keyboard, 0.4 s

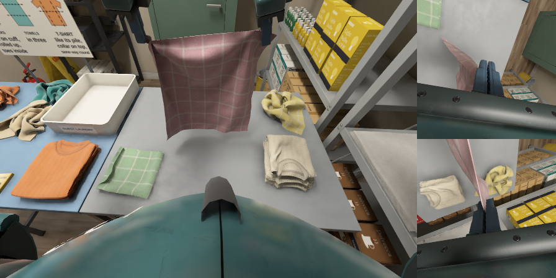R 137 164 442, 28 91 29, -1 -30 95, 2. L -166 165 456, -5 95 31, 7 -31 95, 2. Base. Head 3 51. Camera 1350, 0 78 63, 100 0 0

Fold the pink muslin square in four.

R> x2 L> w1 x2
